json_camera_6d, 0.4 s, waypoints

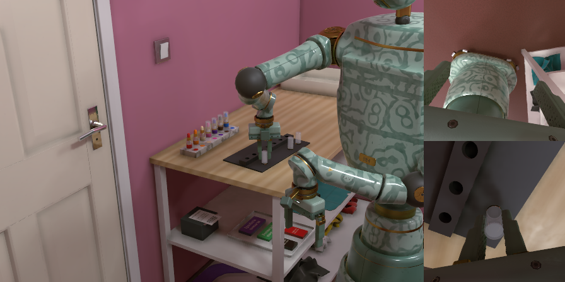R 191 53 1869, 5 93 37, 100 -4 -3, 21. L 253 255 1424, 4 92 38, -55 -30 78, 110. Base. Camera 801, -4 -92 -38
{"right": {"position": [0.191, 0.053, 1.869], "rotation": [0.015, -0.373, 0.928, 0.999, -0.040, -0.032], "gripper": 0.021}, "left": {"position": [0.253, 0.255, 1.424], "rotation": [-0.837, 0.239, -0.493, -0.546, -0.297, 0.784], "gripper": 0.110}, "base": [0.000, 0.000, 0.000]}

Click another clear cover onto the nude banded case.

{"right": {"position": [0.190, 0.035, 1.861], "rotation": [0.015, -0.373, 0.928, 0.999, -0.039, -0.032], "gripper": 0.000}, "left": {"position": [0.253, 0.255, 1.424], "rotation": [-0.837, 0.238, -0.493, -0.546, -0.297, 0.783], "gripper": 0.110}, "base": [0.000, 0.000, 0.000]}
